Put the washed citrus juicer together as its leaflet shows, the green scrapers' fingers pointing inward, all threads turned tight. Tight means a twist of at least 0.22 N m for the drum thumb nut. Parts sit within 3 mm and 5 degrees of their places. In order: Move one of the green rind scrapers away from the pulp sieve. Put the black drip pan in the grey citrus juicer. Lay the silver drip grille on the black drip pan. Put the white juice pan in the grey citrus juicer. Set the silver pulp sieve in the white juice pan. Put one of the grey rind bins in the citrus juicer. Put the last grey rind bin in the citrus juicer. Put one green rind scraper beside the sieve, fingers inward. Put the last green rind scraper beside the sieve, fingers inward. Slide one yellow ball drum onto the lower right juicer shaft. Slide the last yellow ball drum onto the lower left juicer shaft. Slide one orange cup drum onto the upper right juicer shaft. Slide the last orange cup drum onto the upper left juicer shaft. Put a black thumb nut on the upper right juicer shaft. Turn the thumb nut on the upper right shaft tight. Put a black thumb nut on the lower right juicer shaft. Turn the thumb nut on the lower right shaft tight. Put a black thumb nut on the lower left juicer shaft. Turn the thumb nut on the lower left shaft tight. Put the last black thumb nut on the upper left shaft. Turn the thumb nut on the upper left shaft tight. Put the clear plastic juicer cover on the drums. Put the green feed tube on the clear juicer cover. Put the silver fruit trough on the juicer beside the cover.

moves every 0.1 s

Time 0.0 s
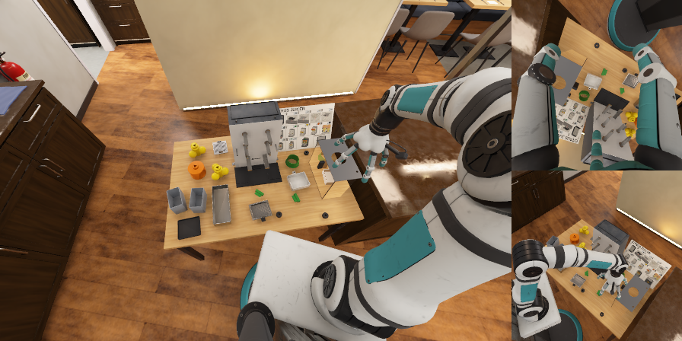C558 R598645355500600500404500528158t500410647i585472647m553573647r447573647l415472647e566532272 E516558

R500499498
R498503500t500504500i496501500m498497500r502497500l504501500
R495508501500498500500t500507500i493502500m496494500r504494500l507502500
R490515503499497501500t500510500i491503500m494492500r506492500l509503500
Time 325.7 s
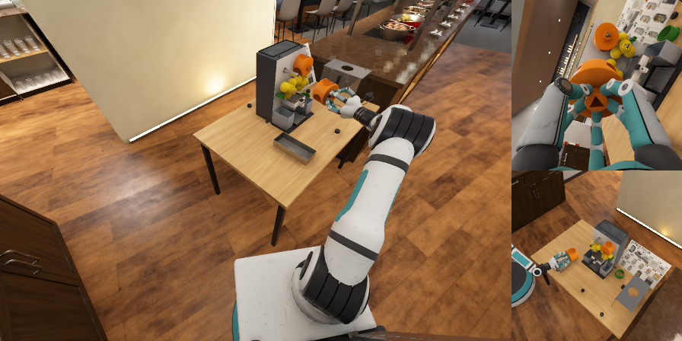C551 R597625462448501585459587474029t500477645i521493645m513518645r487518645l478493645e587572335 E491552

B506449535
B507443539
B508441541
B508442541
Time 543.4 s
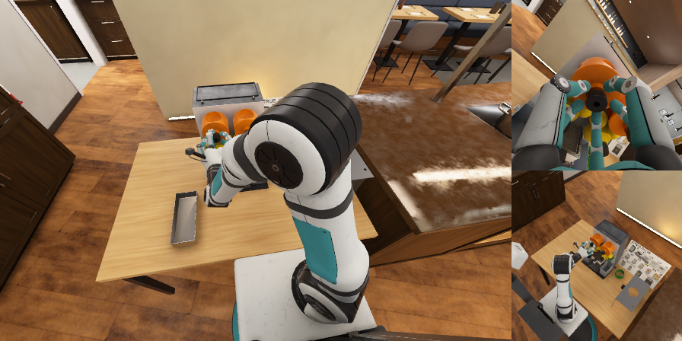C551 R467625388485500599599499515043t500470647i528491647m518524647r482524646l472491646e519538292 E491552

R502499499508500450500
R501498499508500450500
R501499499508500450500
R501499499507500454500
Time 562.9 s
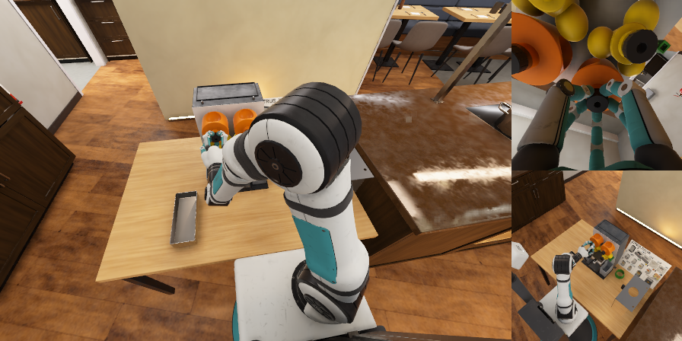C551 R467625389484500599409461486027t500479645i521493645m514517646r488518645l480494645e519538292 E491552

R500498497497500521500m478476477r518475479l528507480
hold
Ri471512480m475477478r515474480l528504481
hold
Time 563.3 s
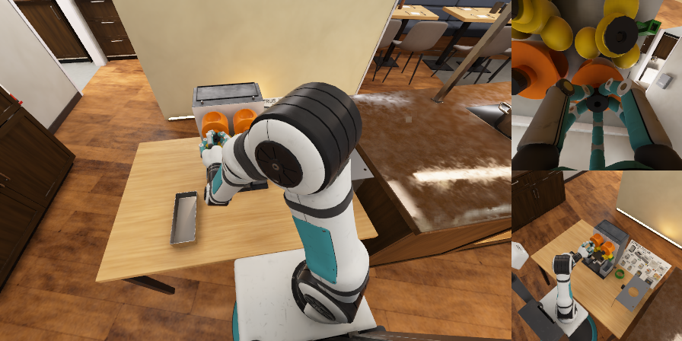C551 R467625389485500599423437488027t500479645i520491645m516516646r490518645l480496645e519538292 E491552

R501499498500500507500i472513479m475478477
R501499498498500519500
R500499498497500523500i472514479m474478477r515473480l529503481
R500498497498499514500
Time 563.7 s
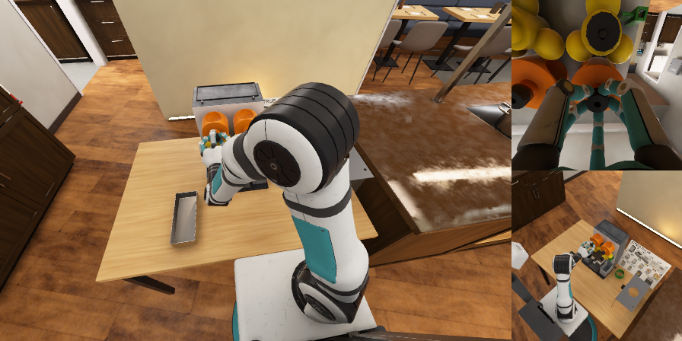C551 R467625389485500599437423490027t500479645i520490645m516515645r490519645l480496645e518539293 E491552

Ri473516480m473480477r513472480l530500481
hold
Ri474517480m472481477r512472480l530499481
Rt500513493i484509491m484487489r508484490l517501491
Rt500501499i498501499m498499499r501498499l502500499
Rt500499500i501500500m501500500r500501500l499500500
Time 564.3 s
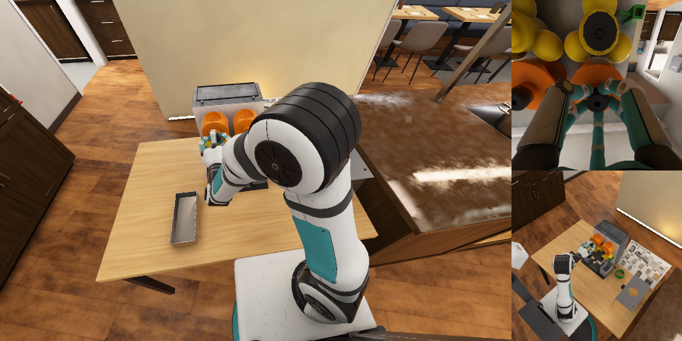C551 R467625389484500599440421491029t500477646i520489646m517515646r490520645l479496645e519539293 E491552

Rm500501500
R501499498500500501500t500500499r499500500
Rt500500499i500501499m500501499r499500499l500500499
Rt500497499i504500499m502504499r497503499l497498499
Rt500491500i510499500m503510500r493507500l491495500
Rt500490501i511500501r493506501l490493501
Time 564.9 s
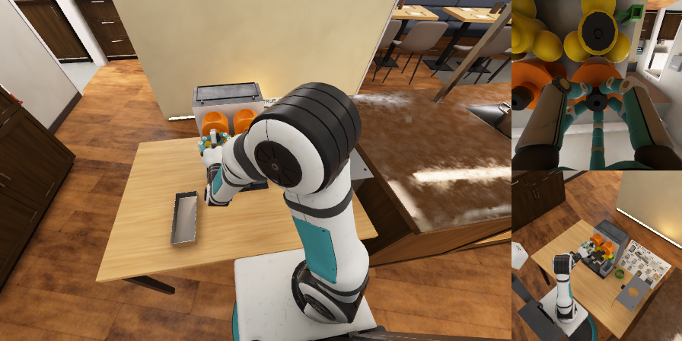C551 R467625389484500599440420491038t500473645i525489645m519519645r487523645l475495645e519539293 E491552

Rt500493501i507500501m501508501r494504501l493495501
Ri503501501m500504501r497502501
Rr498501501l499499501
hold
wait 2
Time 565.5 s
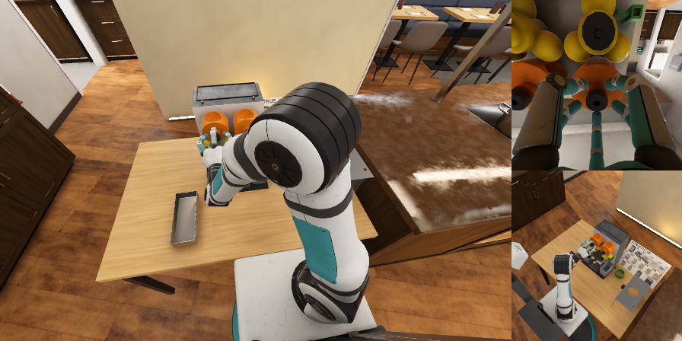C551 R467625389484500599441420491052t500466646i532489646m520527646r480527646l467489647e519539293 E491552

R501499496
R502499492
R503498487
R504499483500500499500
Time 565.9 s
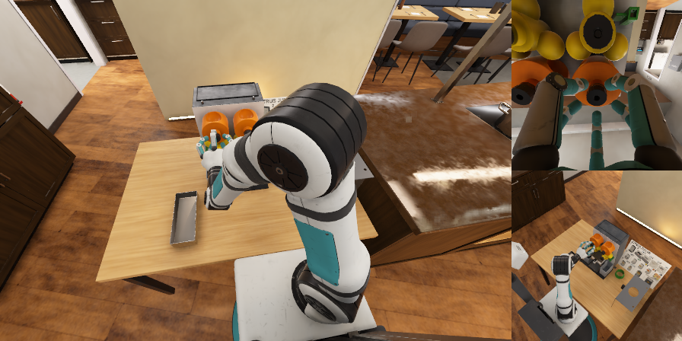C551 R468625385484500599440420491052t500466646i532489646m520527646r480527646l467489647e519538291 E491552

R504500481
R504499481
R504499483
R504499487
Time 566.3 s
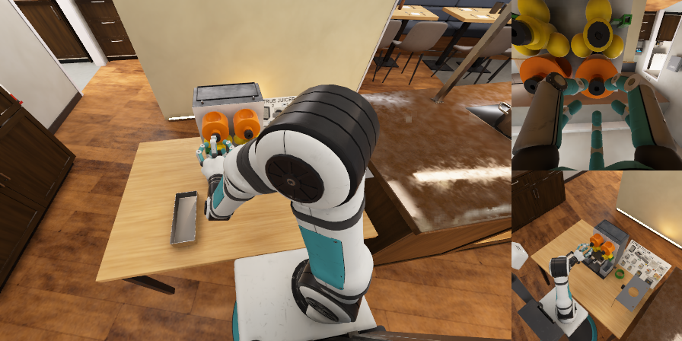C551 R469625378484500599440421491052t500466646i532489646m520527646r480527646l467489647e521536287 E491552

R503499493
hold
R501499499
hold
Ri501500501
Rt500492503i512496504m505507503r495507503l489496503
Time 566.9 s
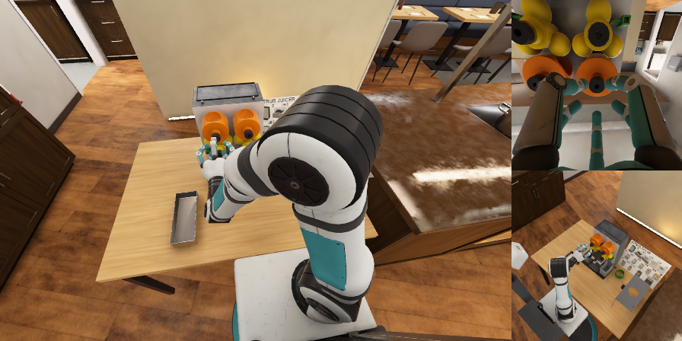C551 R469625376484500599440421491052t500466646i533489647m520527647r480528647l467489647e521536286 E491552

Rt500477505i539487504m515521505r484521505l463488504
Rt500459504i564479492m524534503r474536503l439480494
Rt500457498i566479480m525535498r473537497l435479481
Rt500467495m519527495r480527495l453485479
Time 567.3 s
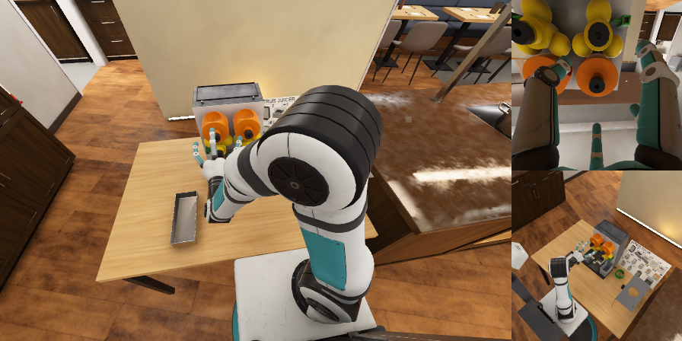C551 R469625376484500599440421491140t500422650i598468640m545562650r454564650l404469641e521536286 E491552

Rt500484496m511516495
Rt500492498i509497493l490497492
Rt500497499
Ri502499498m501501500
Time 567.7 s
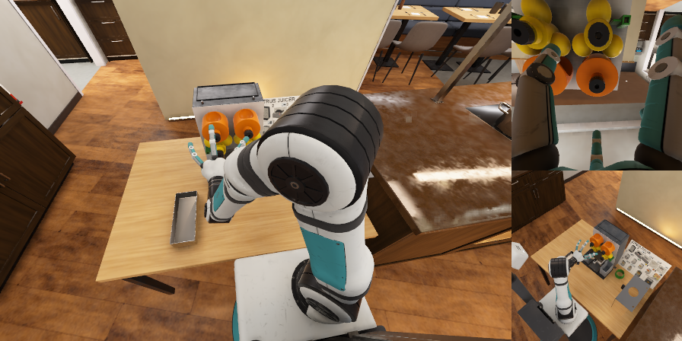C551 R469625376484500599440421491158t500410647i613463629m552573646r447573647l390464632e521536286 E491552

R502499500t500506500m499498500r501499499
R507496502499502498500t500510500m497495500r503496499
R513492503497505495500t500512500m495492500r505493500
R521487505494509492500t500510500m494492500r506492500
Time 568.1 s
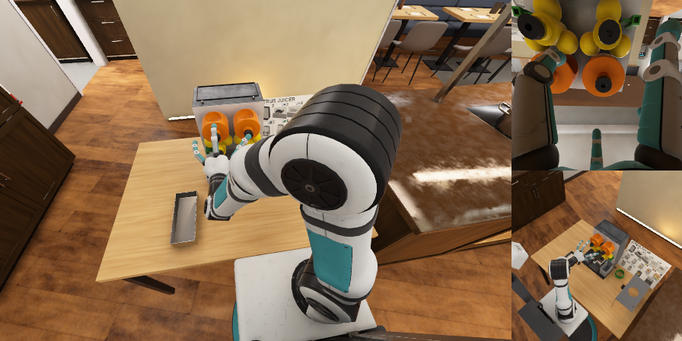C551 R473623377490504599435424497147t500421647i610464632m548566647r451567647l391465633e524535285 E491552

R528483506491511490500t500507500m494491500r506492500
R534480507489512489500t500505500m494491500r506492500
R538479507487511488500t500504500m493491500r506491500
R540479507486510489500t500505500m493491500r507491500
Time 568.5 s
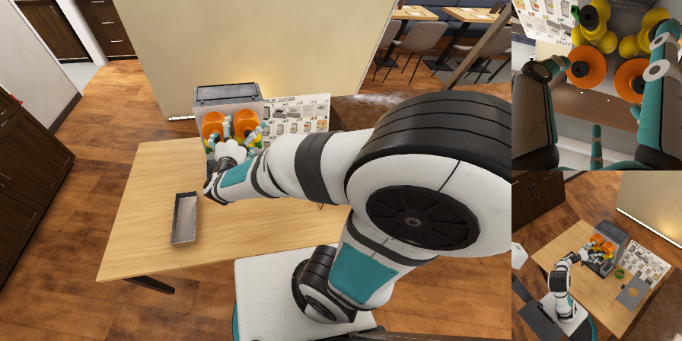C551 R487616380507519598425436518127t500428647i610464632m542557647r458558647l391465633e539531275 E491552

R540480507486510489500t500506500m493491500r507491500
R540482507485508489500t500507500m493491500r507491500
R540484507485507490500t500507500m493491500r506491500
R540487506485506490500t500508500m493490500r507491500
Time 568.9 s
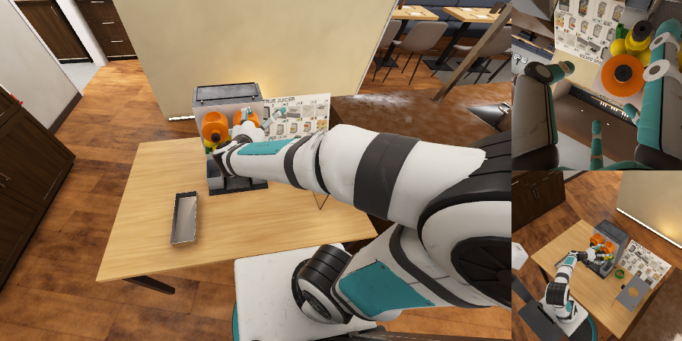C551 R507608383524540588419458542101t500437647i610464632m532545647r467546647l391465633e551531265 E491552

R539490506484505490500t500508500m493490500r507490500
R538494506483504490500t500508500m493490500r507490500
R537498506483503491500t500508500m493490500r507490500
R536502505482501491500t500509500m493490500r507490500
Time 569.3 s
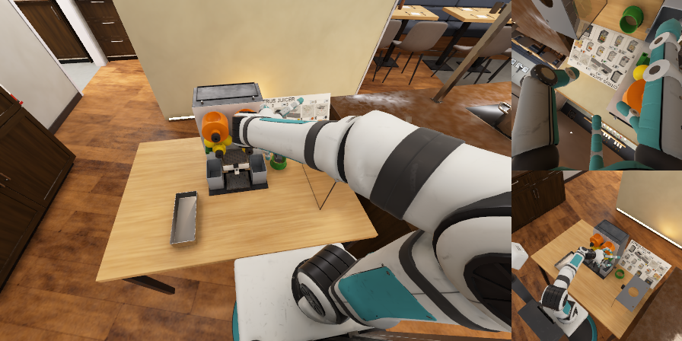C551 R524607386535557574417482553076t500447647i610464632m524534647r475535647l391465633e553531260 E491552

R535506504481499492500t500510500m497496500r506491500
R533509504480497493500t500511500m497496500r503495500
R532511505479496494500t500511500m498497500r502497500
R531513505480495496500t500511500
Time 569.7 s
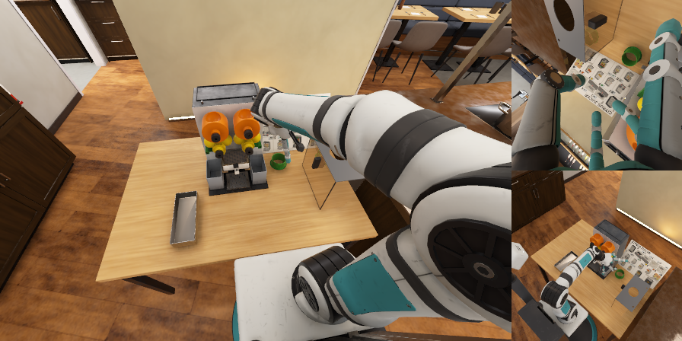C551 R538612387538574555414507550057t500460647i610464632m521528647r479528647l391465633e549531263 E491552

R531515505480493497500t500506498i502499498m496494498r504495498l497499497
R531516505481492498500t500501500i503499497m500499500r501499500l496499496
R530517505481491499500t500502500
R530518505482489501500i504499496m501502501
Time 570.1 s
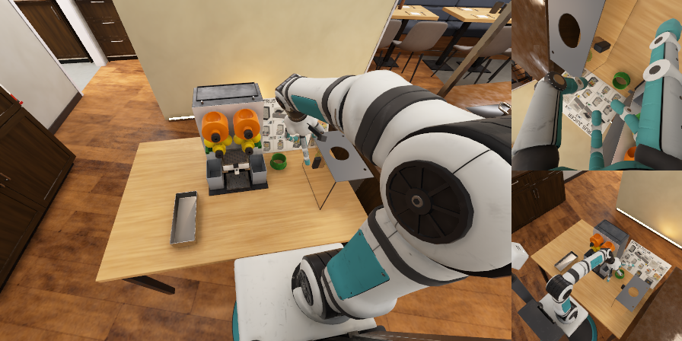C551 R551620389533587536408521534051t500464647i610464632m520526647r481526647l391465633e546531271 E491552

R531518505483488503500r499501500
R532518504483488504500m500501500
R532518503484487505500
R532518503485486506500i503499497
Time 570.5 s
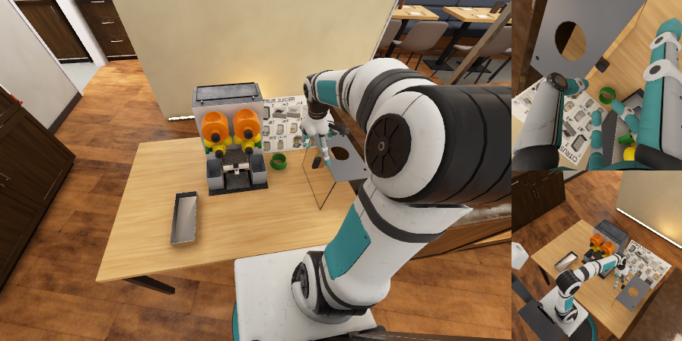C551 R564629390521596518402520510052t500466647i610464632m520527647r480527647l391465633e547532283 E491552

R532518503486486508500
R530516502488487509500i504499496
R526514501490488508500
R520510500493490507500
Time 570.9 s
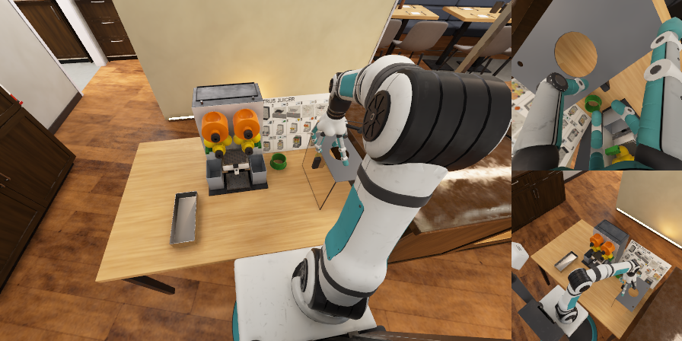C551 R576636391506600503401507489052t500466647i611464631m520527647r480527647l391465633e552535296 E491552

R513506499496493505500
R507502498
R502500499500499501500
hold
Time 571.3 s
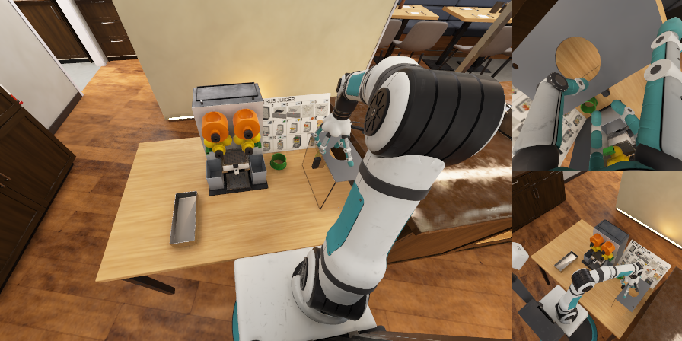C551 R578637391502600501401502484052t500466647i611464631m520527647r480527647l391465633e554536299 E491552

hold
hold
R500504498
R500509498
R500515498500501500500
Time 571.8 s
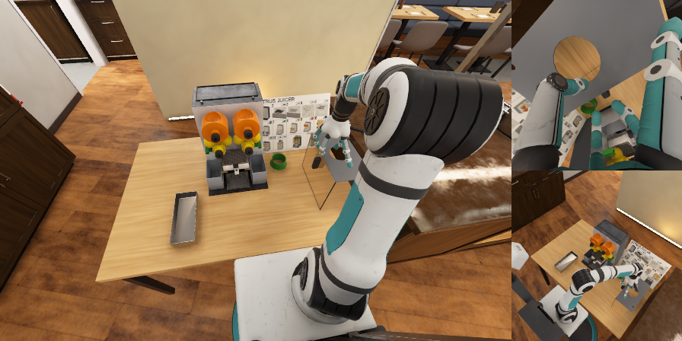C551 R578640391502600501401502484052t500466647i611464631m520527647r480527647l391465633e554537300 E491552

R500519498
R500519498
R501516499
R501512499
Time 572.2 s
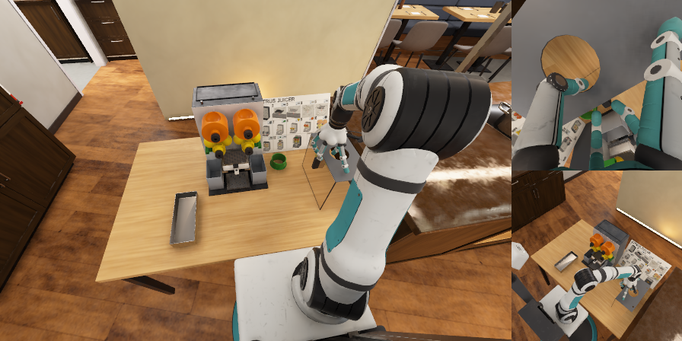C551 R578648391502600501401502485052t500466647i611464631m520527647r480527647l391465633e555538303 E491552

R501507499
R500503498
Rl495498495
Ri502499498l495498495
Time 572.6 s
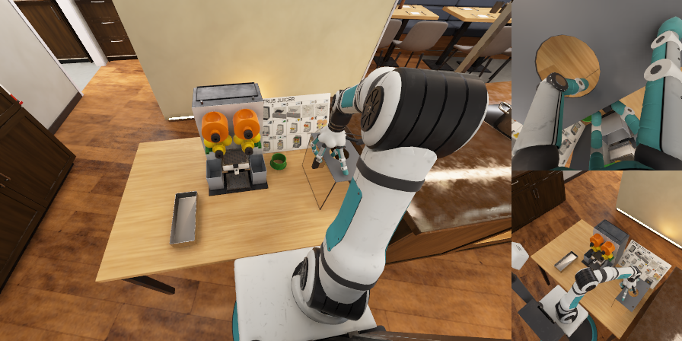C551 R578650390502600501401503485052t500466647i611464631m520527647r480527647l390465632e555538303 E491552

Rl495498495
Rt500502500m499498500r501499500l497499497
Rt500505500m497496500r503496500
Rm497496500l499500499
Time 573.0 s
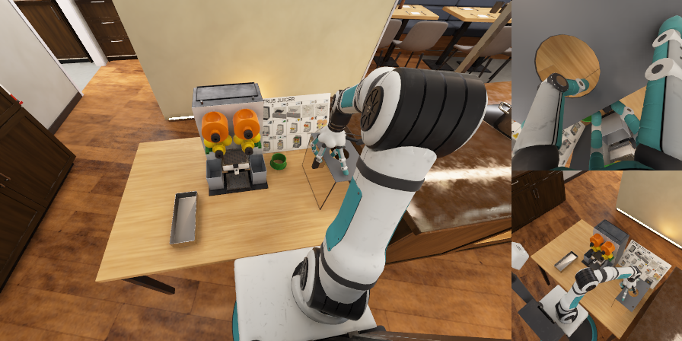C551 R578650390502600501401502485048t500468647i612463630m519526647r481526647l388464630e555538303 E491552

Rt500505500m497496500r503496500
Rt500505500m497496500r503496500
Rt500505500m497496500r503496500
Rt500505500m497496500r503496500l498499498
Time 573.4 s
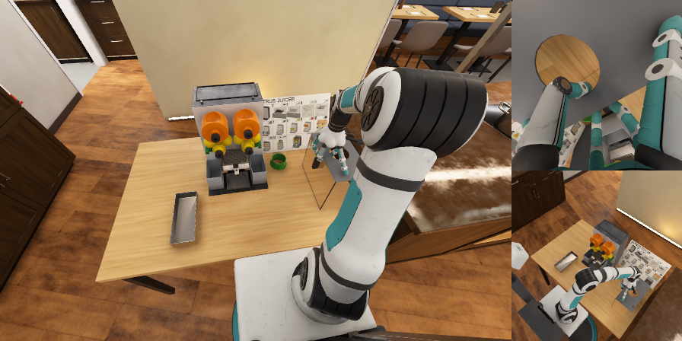C551 R578650390502600501401502485037t500474647i612463630m516521647r484521647l389464631e555538303 E491552

Rt500500499m497495500r503496500
Rt500506497i501500499m497496497r503496497l499499499
Rt500515492i498501502m492489493r508489493l502500501
Rt500524486i495502504m488483488r512483488l505502504
Rt500525485i493503506m488482488r512483488l506502505
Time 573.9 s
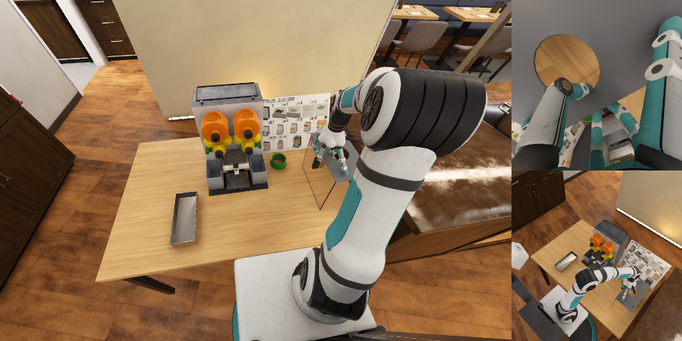C551 R578650390502600501401502485032t500476646i611464631m514519646r486519646l389464631e555538304 E491552

Rt500524486i491503507r512483489
Ri491503508m488482488l506502505
Ri491503508
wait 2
R500496500
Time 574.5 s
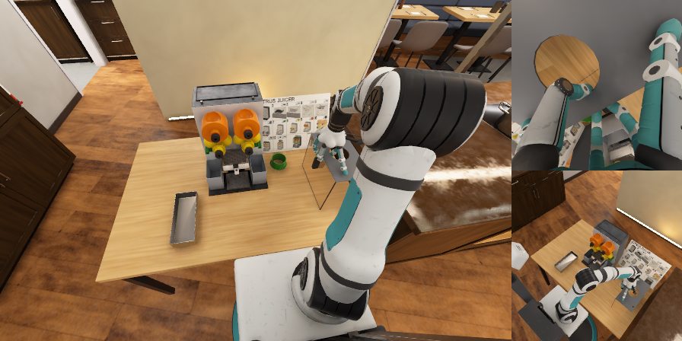C551 R578650390502600500401502485031t500477646i610465632m514519646r486519646l389464631e555538304 E491552

R500493500
R500488499
R501484499
R501481499
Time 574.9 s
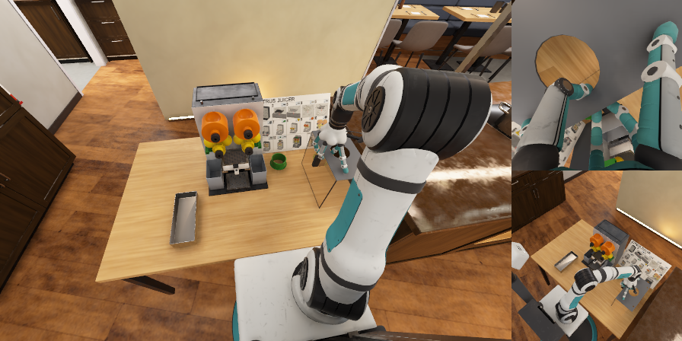C551 R578646390502600501401502485031t500476646i608465634m514519646r486519646l389464631e555538302 E491552

R500481499
R500484499
R500488499
hold
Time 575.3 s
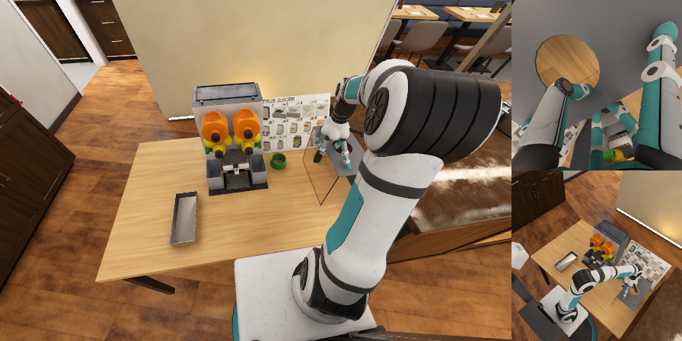C551 R578640390502600501401502485031t500476646i608465634m514519646r486519646l389464631e554537299 E491552

hold
hold
hold
R500497499
R500495499500500499500
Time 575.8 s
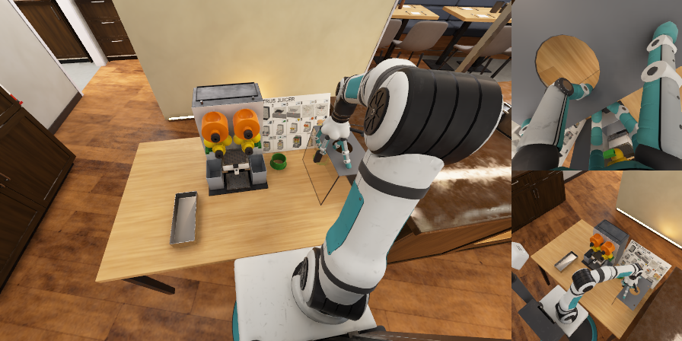C551 R578640390502600501401502485031t500476646i608465634m514519646r486519646l389464631e554536299 E491552

R501492499e500494500
R501488499e500488500
R500484499e500485500
R500480499e500483500
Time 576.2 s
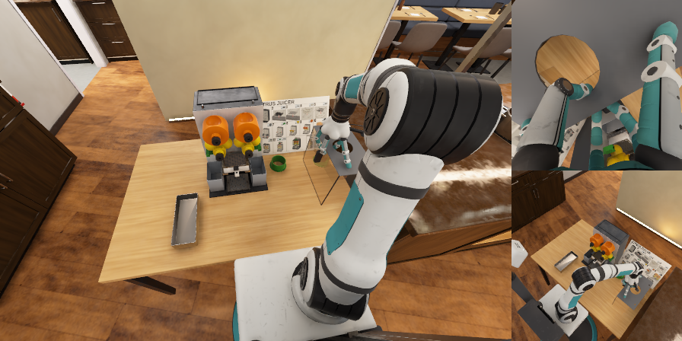C551 R578640390503600500401503485031t500476646i608465634m514519646r486519646l389464631e554537299 E491552

R500476499e500480499
R500473499e500479498
R500474499e500480499
R500476499i492502506m489481488r511482489e500480499
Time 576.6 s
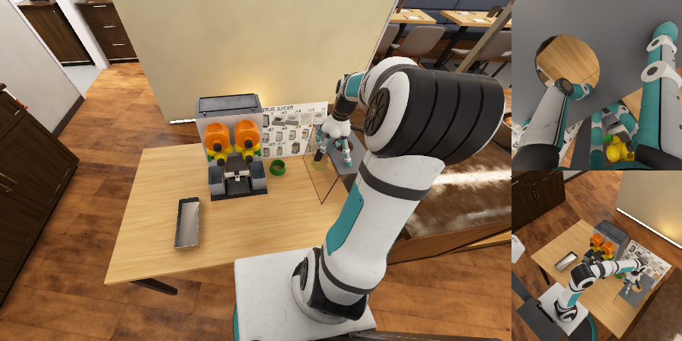C551 R578638390503600501401503485031t500476646i608465634m514519646r486519646l389464631e554537299 E491552

R500478499e500480500
R501478499e500480500
R501478499e500480500
R500479499e500480500
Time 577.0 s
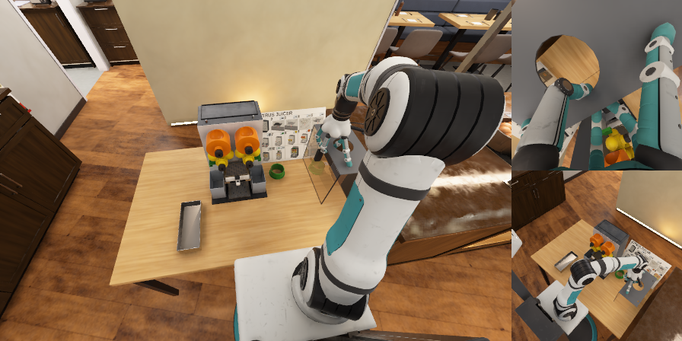C551 R578638390503600501401503485031t500476646i606465635m513519646r486519646l389464631e554537299 E491552

R500478499e500480500
R500478499e500480500
R500477499e500480499
R500478498e500480500
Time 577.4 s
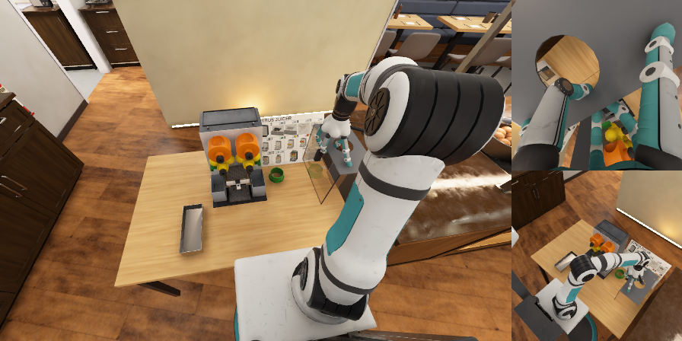C551 R578638390503600500401503485031t500476646i606465635m513519646r486519646l389464631e554536299 E491552

R501479499e500480500
R501478499e500480500
R500478499e500480500
R500478499e500480500
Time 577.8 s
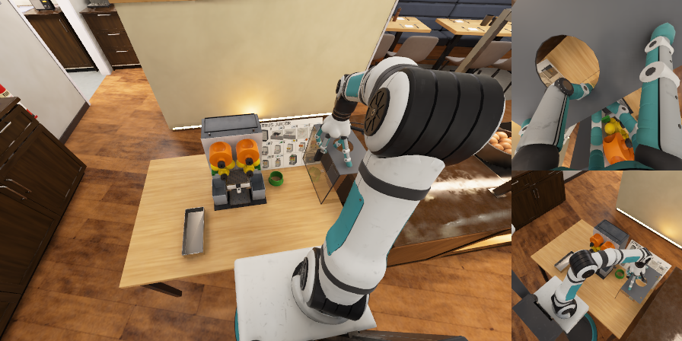C551 R578638390503600501401503485031t500476646i606465635m513519646r486519646l389464631e554536299 E491552

R500478499e500480500
R500477499e500480499
R500478498e500480500
R501479498e500480500
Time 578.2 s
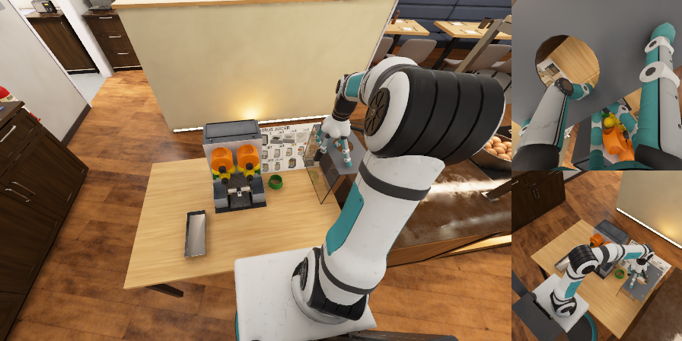C551 R578638390503600500401503485031t500476646i606465635m513519646r486519646l389464631e554536299 E491552

R501478499e500480500
R500477499e500480500
R500477499m490481488e500480500
R500478499e500480500
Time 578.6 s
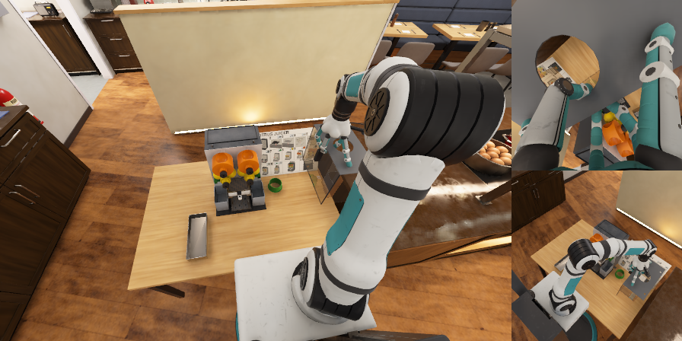C551 R578638390503600500401503485031t500476646i606465635m513519646r486519646l389464631e554537299 E491552

R500478499e500480500
R500478498e500480500
R501479498e500480500
R501481499e500480501
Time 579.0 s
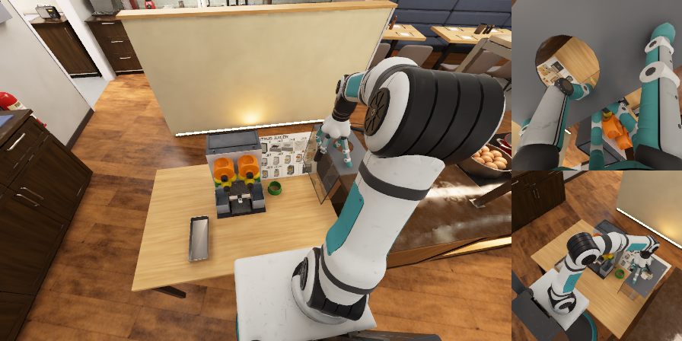C551 R578639390503600501401503485031t500476646i606465635m513519646r486519646l389464631e554536299 E491552

R500485499e501482502
R500489499e500487501
R500493499
hold
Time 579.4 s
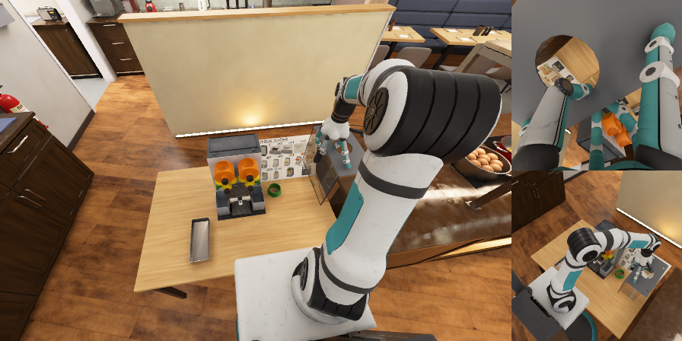C551 R578641390503600500401503485031t500476646i606465635m513519646r486519646l389464631e554537300 E491552

hold
hold
hold
B501501500
Rt500525485m491480489r510482489 B507507500
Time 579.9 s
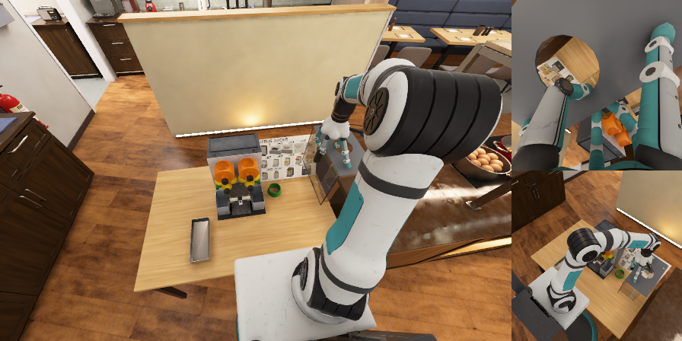C551 R578640391503600501401503485031t500476646i606465635m513519646r486519646l389464631e554537300 E491552

R500497499 B517517500
B525526500
B528528500
B523523500
